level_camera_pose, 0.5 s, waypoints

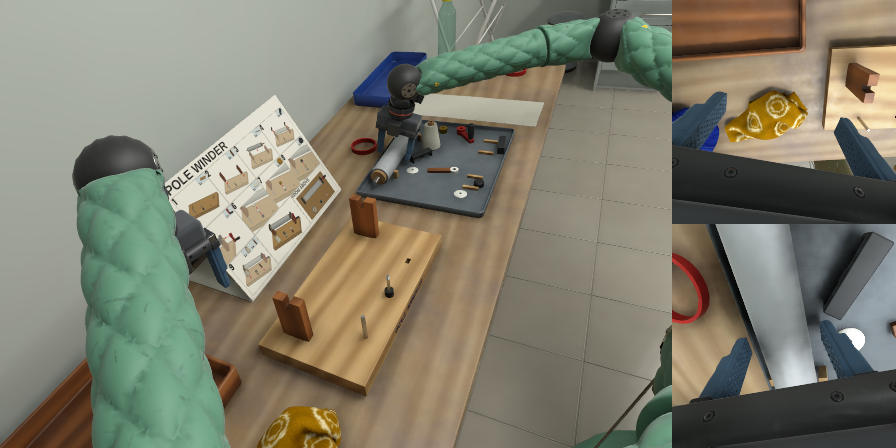R 71 688 1130, -17 98 9, 88 19 -43, 70. L -265 453 416, 0 100 0, 69 0 73, 110. Base. Camera 732, -9 63 77, 99 13 0
R518672533483598509588519457070 L434613354500600500569500573110 B500500500

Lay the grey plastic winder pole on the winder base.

R517676533483598509588519457070
